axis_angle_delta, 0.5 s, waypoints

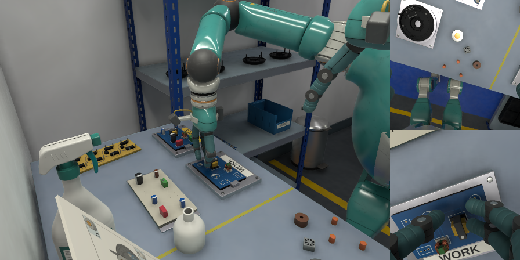R 371 -421 53, -1 -1 -100, -53 -85 1, 22, tips 0 -20 145, 12 19 146, -12 19 146. L 431 -85 282, 0 0 -100, 0 -100 0, 126, tips 0 75 145, 12 -74 147, -12 -74 147. Camera 828 -15 435, -65 -62 -44, -68 73 -3

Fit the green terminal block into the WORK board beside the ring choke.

right position: 6.4 -2.3 0.2; rotation: 0.00 -0.02 -1.00 44.1; gripper: 1.9; thumb: 0.0 0.1 0.0; index: 0.0 -0.1 0.0; middle: 0.0 -0.1 0.0
left position: 0.0 0.0 0.0
